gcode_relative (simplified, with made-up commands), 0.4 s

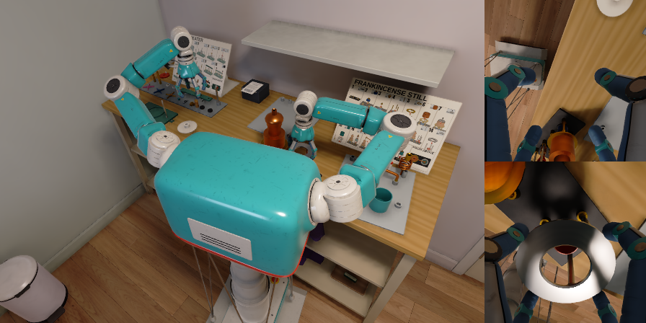R 372 -87 1012, 0 1 -100, -40 -92 -1, 95, tips 0 -55 124, 56 0 123, 0 53 123, -53 0 123. L 394 382 1177, 0 0 -100, 57 82 0, 80, tips 0 47 123, 47 0 123, 0 -46 123, -47 0 123. Base. Camera -469 -287 1798, 63 35 -70, 41 -91 -8

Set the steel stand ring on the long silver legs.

T1 G91 G1 X0.0 Y-0.5 Z5.6 A0.0 B0.0 C0.0 S110.8
T1 M100 (thumb) 0.0 -6.1 0.0
T1 M100 (index) 7.5 0.0 -0.1
T1 M100 (middle) 0.0 8.8 0.0
T1 M100 (ring) -9.7 0.0 0.0
T2 G91 G1 X0.0 Y0.0 Z0.0 A0.0 B0.0 C0.0 S80.0
